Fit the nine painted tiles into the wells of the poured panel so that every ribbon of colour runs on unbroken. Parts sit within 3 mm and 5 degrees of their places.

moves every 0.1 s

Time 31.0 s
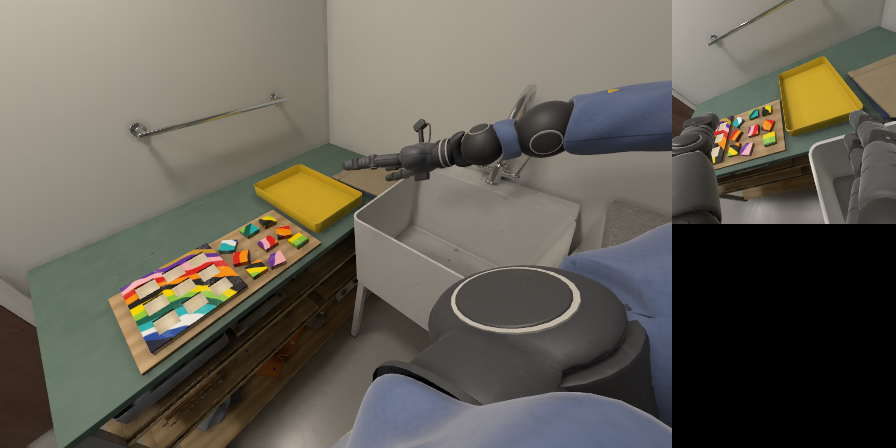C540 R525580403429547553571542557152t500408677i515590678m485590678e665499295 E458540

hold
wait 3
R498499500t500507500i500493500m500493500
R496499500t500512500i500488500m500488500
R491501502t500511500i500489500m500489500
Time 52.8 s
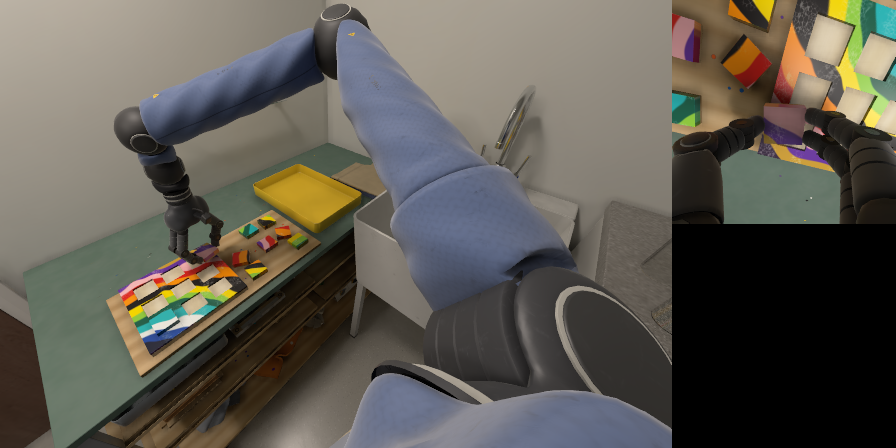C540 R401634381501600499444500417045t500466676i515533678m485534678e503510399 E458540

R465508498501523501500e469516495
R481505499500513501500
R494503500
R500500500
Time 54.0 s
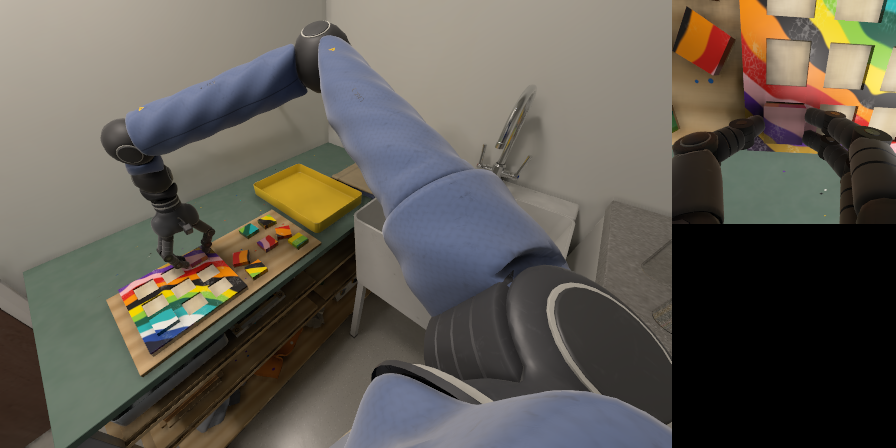C540 R393639381500600500431500427045t500466676i515534678m485534678e494516398 E458540

R500501498t500499500i500501500m500501500
R500500498t500498500i500502500m500502500
R500500499t500497500i500503500m500503500
Rt500496500i500504500m500504500
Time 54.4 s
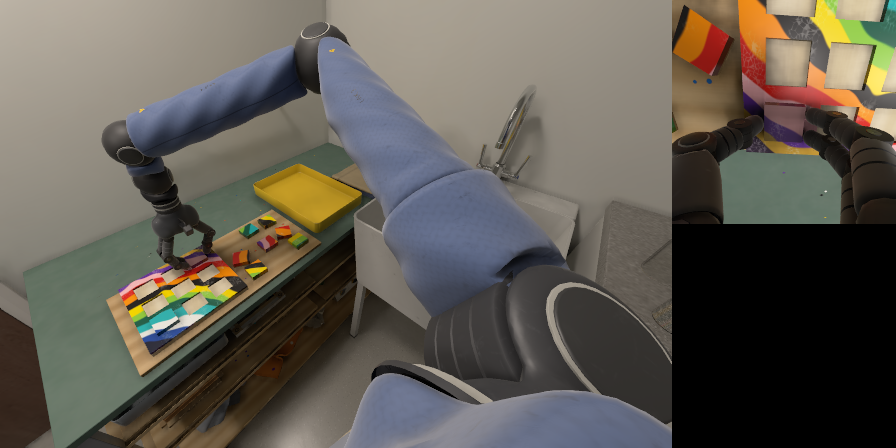C540 R393640381500600500431500427051t500463677i515536678m485536678e494517398 E458540

Rm500503500
hold
hold
R500496498t500499500
R500493499
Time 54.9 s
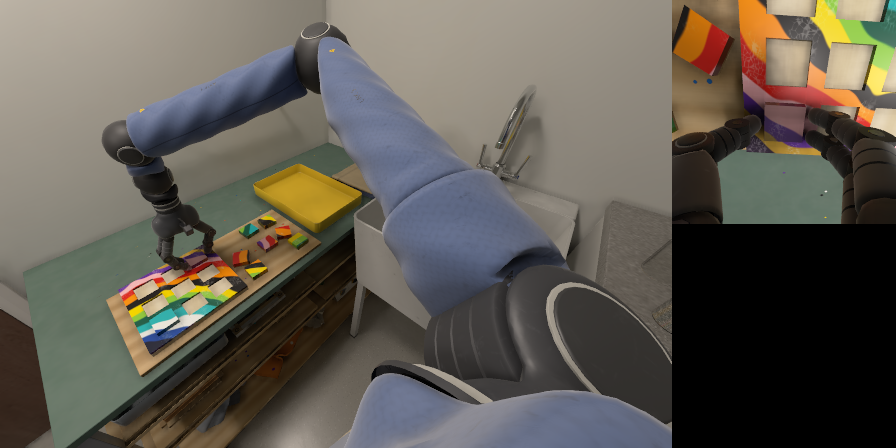C540 R393639381500600500431500427056t500460677i515539678m485539678e494516398 E458540

R501489500500502500500
R504487503500504500500
R511485511500512500500
R520485521500521500500e523497507
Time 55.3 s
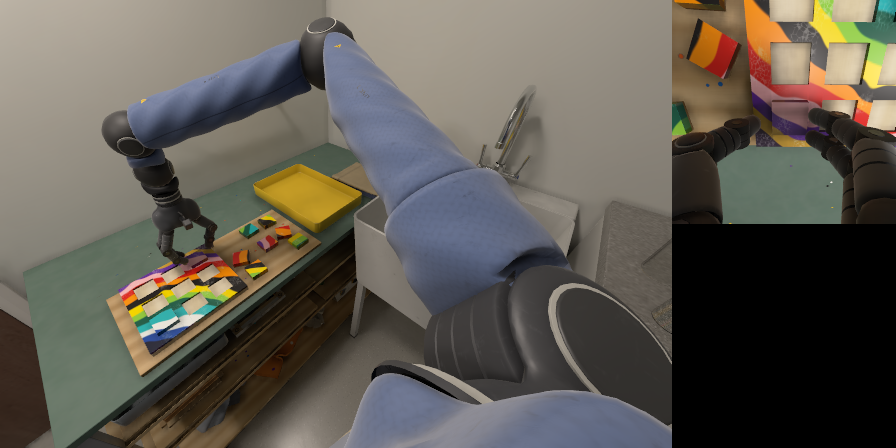C540 R396635384500600500425500434056t500460677i515539678m485539678e498515399 E458540

R529488531500531500500e530489506
R535491538500538500500e535490506
R538494541500541500500e538501509
R539497542500541499500e539510511
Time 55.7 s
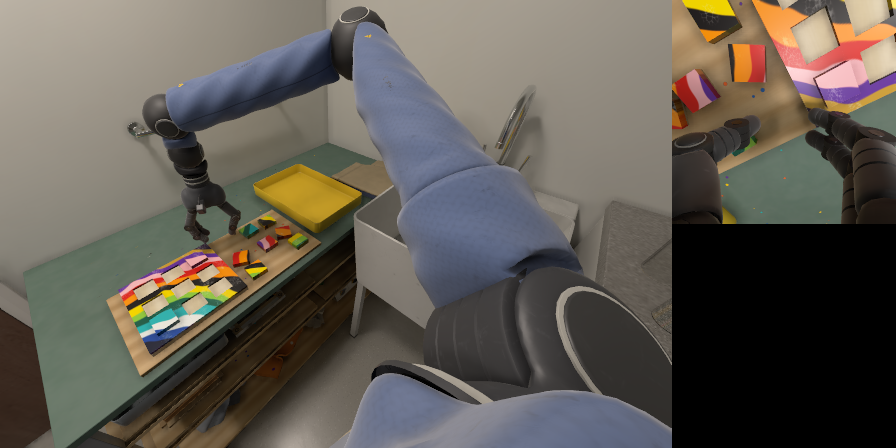C540 R408631398499600500403499475056t500460677i515539678m485539678e514512402 E458540

R539499542500541499500e538515511
R538502541500541500500e535508507
R538506541501541500500e530500503
R535508538501539500500e527507504
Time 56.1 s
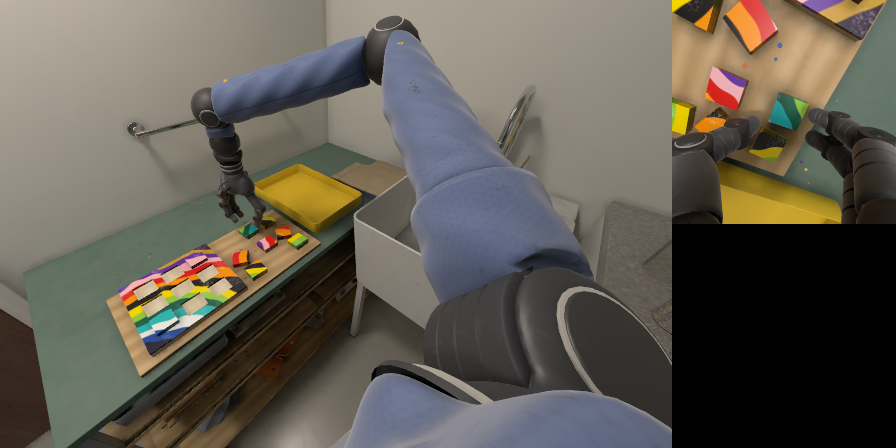C540 R427633418500600500410500544056t500460677i515539678m485539678e530514405 E458540

R528508531500531500500e522514505
R521509522500522500500e515513504
R511507511501512499500e506510503
R504503503501504499500e500507502
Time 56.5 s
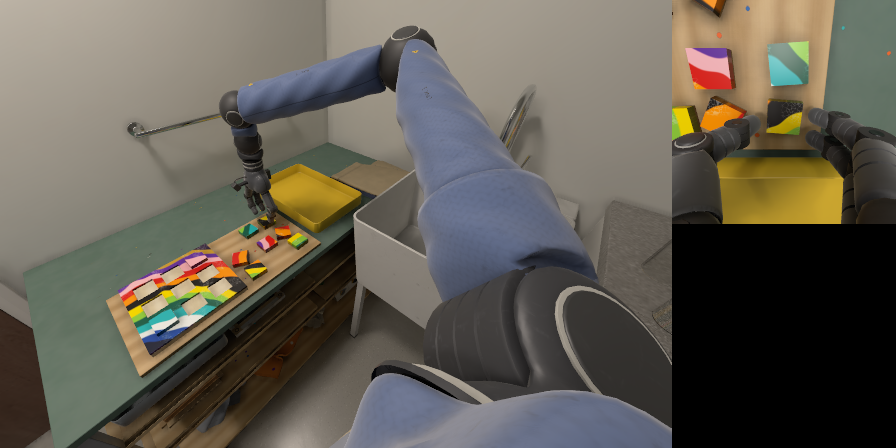C540 R437637429500600499432500573056t500460677i515539678m485539678e538519406 E458540

Re498504501
R500499498
hold
hold
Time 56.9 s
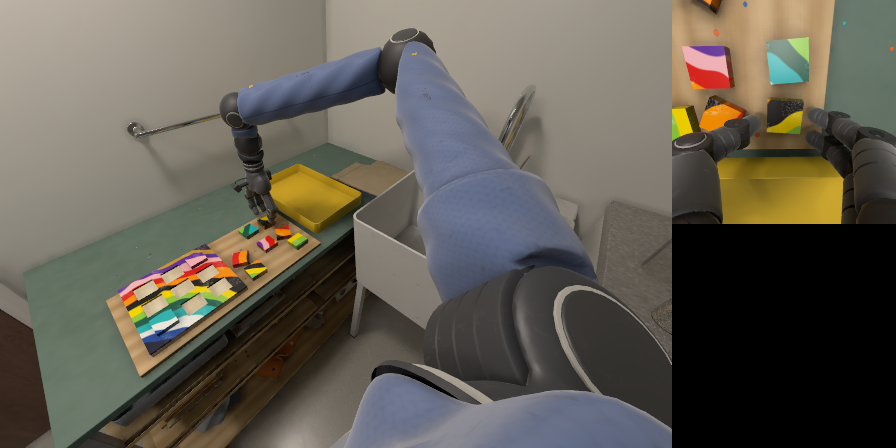C540 R437638429500600500432500573056t500460677i515539678m485539678e538519406 E458540

R499505499500501500500
R499512499
R499513499
R500511499t500504500i500495500m500496500
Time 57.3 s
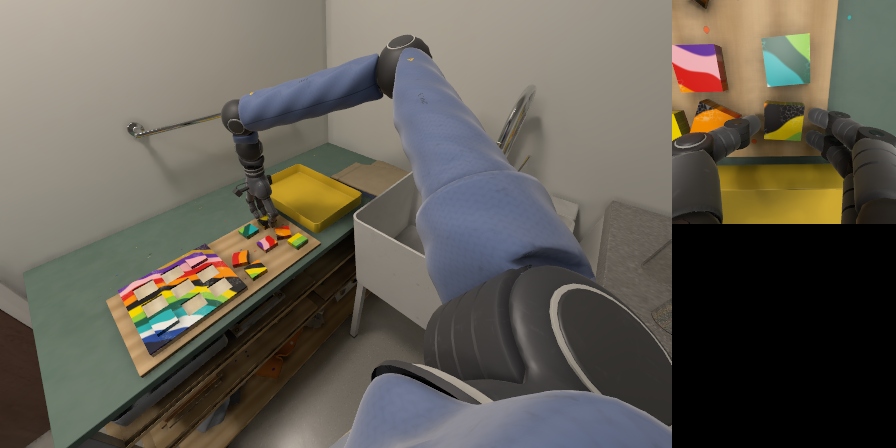C540 R437643429500600499433501574056t500460677i515539678m485539678e537522407 E458540

R500506499t500505500i500494500m500495500
R500501499t500505500
Rt500505500i500494500m500495500
Rt500501500i500499500m500495500
Rt500502499i500498499m500499500
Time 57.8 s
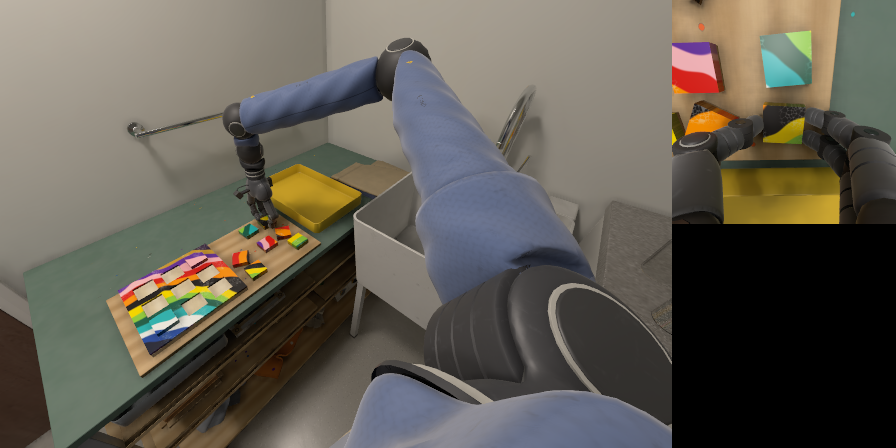C540 R437644429500600500433500574047t500464677i515534679m485533678e537523407 E458540

Rt500506498i500495498m500497499
Rt500511497i500493498m500495498
R500494498t500511497i500492498m500493498e499497499
R500489498
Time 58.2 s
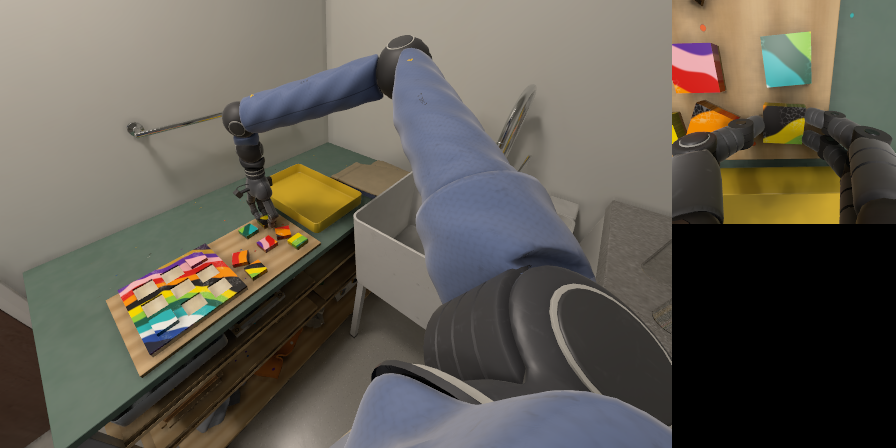C540 R437643429500600500433500574045t500465676i515533678m485533678e537522407 E458540

R500483497501499500500t500510498
R499480495500496500500
R497479489500487500500
R495480481500476500500e497485496
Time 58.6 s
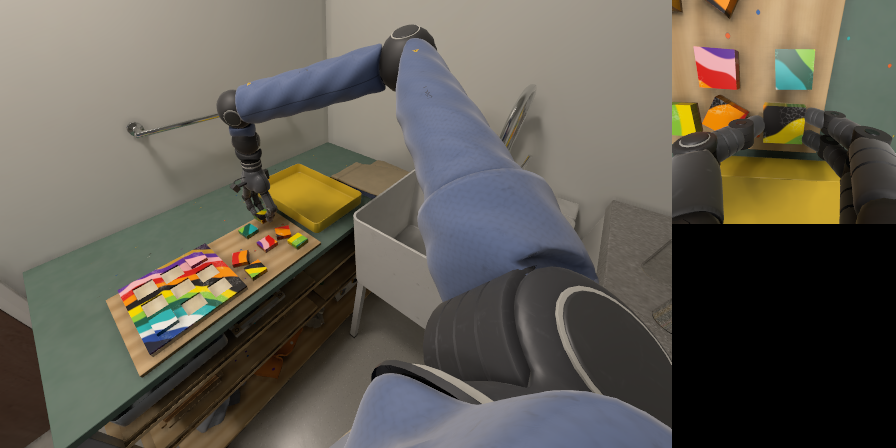C540 R436636427500600500426500567045t500465676i515533678m485533678e538518406 E458540

R494485471500465500500e495485496
R492489465500458500500e493487496
R492493463500455499500e490488496
R492495463500455499500e489488496
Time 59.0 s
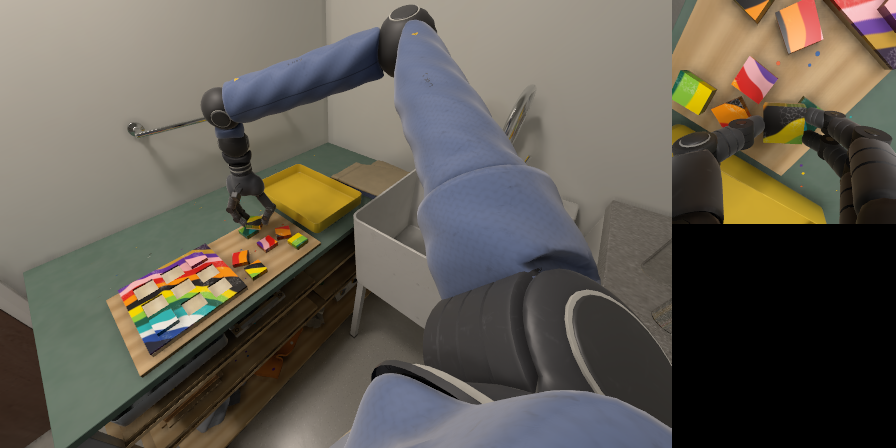C540 R433632413500600500401500513045t500465676i515533678m485533678e535510404 E458540

R492497462500455500500e489489496
R491497463500454500500e488489495
R491496463499454500500e486490495
R491497462499454499500e485490495
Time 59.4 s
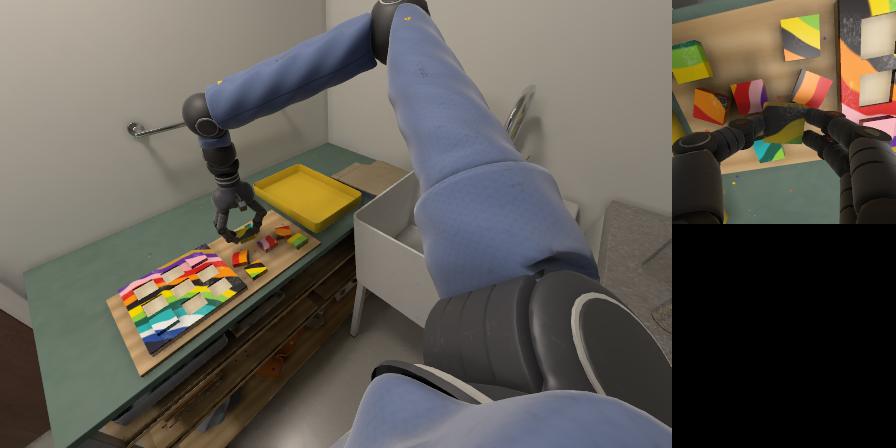C540 R429631395500600500421500438045t500465676i515533678m485533678e530504401 E458540

R492498463500454500500e484491495
R492500463500454500500e484491495
R492500463500455500500e482491494
R491501462499454500500e481491493
